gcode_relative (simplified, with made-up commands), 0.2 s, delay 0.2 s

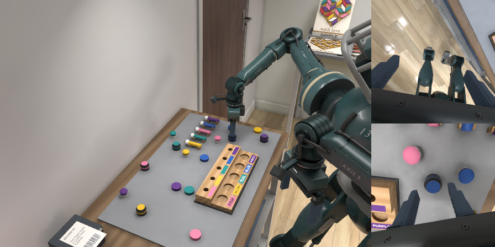R 276 -466 67, 0 0 -100, -38 -93 0, 49. L 376 153 287, 0 0 -100, 0 -100 0, 110. Base. Camera 780 639 913, -22 -80 -56, -96 28 -3

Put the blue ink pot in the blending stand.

T1 G91 G1 X-0.5 Y0.9 Z-21.3
